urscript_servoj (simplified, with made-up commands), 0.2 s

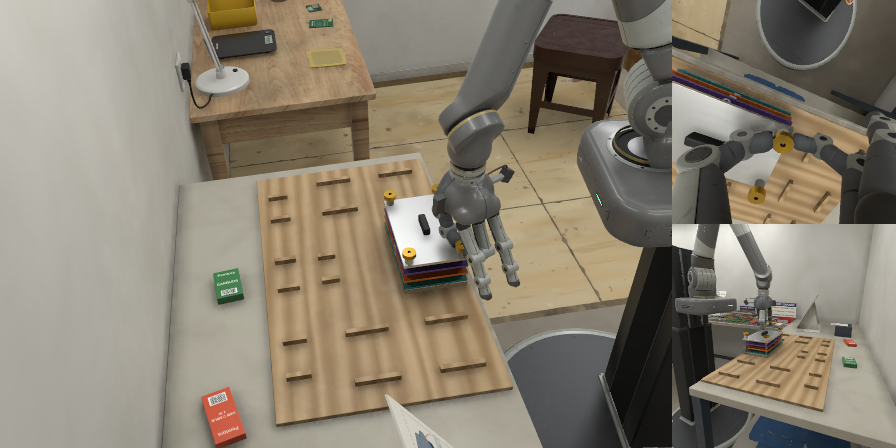R joints 13 18 30 138 -28 32 -93, 399 94 97, 0 0 -100, -48 88 0, 20, tips 0 -24 157, 30 110 168, 0 19 160, -30 110 168. Torso joints 813. Base. Camera 560 1025 966, 6 -76 -65, -100 -2 -7
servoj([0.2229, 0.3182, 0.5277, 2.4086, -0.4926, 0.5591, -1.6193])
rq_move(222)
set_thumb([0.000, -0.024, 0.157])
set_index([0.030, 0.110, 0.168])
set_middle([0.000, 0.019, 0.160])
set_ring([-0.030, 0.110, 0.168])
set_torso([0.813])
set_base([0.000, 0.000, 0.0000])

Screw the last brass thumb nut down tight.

servoj([0.1330, 0.3014, 0.4311, 2.4081, -0.4171, 0.5515, -1.2486])
rq_move(247)
set_thumb([0.000, -0.018, 0.155])
set_index([0.030, 0.102, 0.173])
set_middle([0.000, 0.010, 0.156])
set_ring([-0.030, 0.102, 0.173])
set_base([0.000, 0.000, -0.0001])
